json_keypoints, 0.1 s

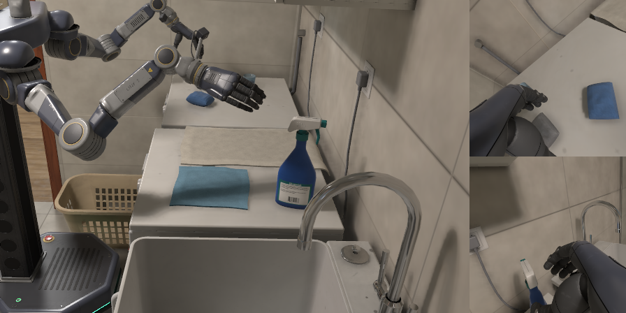R 732 -356 311, 79 22 -57, 44 -85 28, 53, tips 15 13 124, 21 81 125, 4 81 125, -12 82 122, -27 84 109. L 516 447 179, 0 0 -100, -100 0 0, 96, tips 15 12 123, 21 -106 124, 4 -106 125, -13 -107 122, -28 -104 102. Camera 620 -1495 744, 6 88 -47, 100 -4 5
{"right": {"points": [636.6, -382.8, 379.7, 715.6, -325.1, 301.2, 747.8, -387.5, 321.8], "thumb": [15.3, 13.0, 124.0], "index": [21.0, 81.2, 125.1], "middle": [4.0, 81.1, 124.9], "ring": [-12.4, 82.0, 121.7], "little": [-27.2, 83.7, 108.9]}, "left": {"points": [516.7, 447.0, 298.5, 458.5, 446.9, 178.6, 574.5, 446.8, 178.4], "thumb": [15.1, 12.0, 123.1], "index": [21.1, -105.7, 124.2], "middle": [4.0, -106.2, 125.3], "ring": [-12.5, -106.9, 121.5], "little": [-28.1, -104.4, 102.2]}}

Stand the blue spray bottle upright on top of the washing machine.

{"right": {"points": [666.2, -387.7, 362.1, 763.1, -335.5, 301.8, 782.6, -404.7, 318.3], "thumb": [15.0, 12.2, 123.9], "index": [21.0, 81.4, 125.1], "middle": [4.1, 81.4, 124.9], "ring": [-12.5, 81.8, 121.7]}, "left": {"points": [516.5, 446.6, 298.0, 458.3, 446.6, 178.0, 574.3, 446.6, 177.9]}}
